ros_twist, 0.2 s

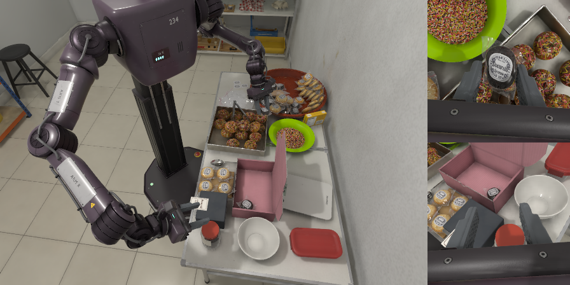R 558 -213 240, 12 85 -51, 99 -14 0, 50. L 306 347 155, 44 -7 -90, -13 -99 1, 40. Base. Camera 852 -371 971, -51 39 -77, 63 77 -3

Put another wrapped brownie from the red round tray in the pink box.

right_twist: {linear: {x: 0.000, y: 0.000, z: 0.000}, angular: {x: 0.00, y: 0.00, z: 0.00}}
right_gripper: {position: 0.050}
left_twist: {linear: {x: 0.074, y: -0.227, z: -0.008}, angular: {x: -0.03, y: -0.23, z: -0.21}}
left_gripper: {position: 0.039}
cmd_vel: {linear: {x: 0.000, y: 0.000}, angular: {z: 0.00}}
